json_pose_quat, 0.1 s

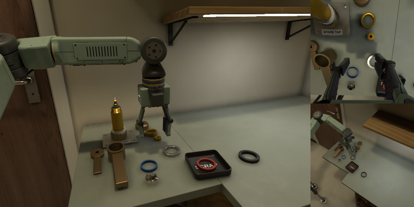R 625 -235 75, 7 3 -100, 25 -97 -1, 68. Camera 86 -233 339, 95 -1 -31, -3 -100 -4
{"arm": {"position": [0.625, -0.235, 0.075], "rotation": [0.008, -0.991, -0.125, -0.039], "gripper": 0.068}}

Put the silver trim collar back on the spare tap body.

{"arm": {"position": [0.616, -0.278, 0.051], "rotation": [0.000, -0.992, -0.125, -0.008]}}
